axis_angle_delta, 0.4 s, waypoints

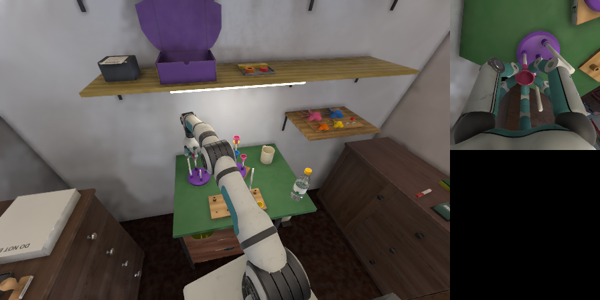R 802 2 958, 0 0 -100, -81 59 0, 29, tips 0 -23 146, 22 -8 145, 14 18 146, -13 18 146, -22 -7 145. Base. Camera 21 152 1669, 69 -31 -66, -42 -91 0

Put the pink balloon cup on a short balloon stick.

position: 0.0 0.0 -1.0; rotation: -0.55 -0.57 0.61 0.1; gripper: 1.5; thumb: 0.0 1.1 -0.6; index: -1.4 0.5 -0.7; middle: -1.1 -1.3 -0.8; ring: 1.1 -1.1 -0.7; little: 1.5 0.3 -0.7
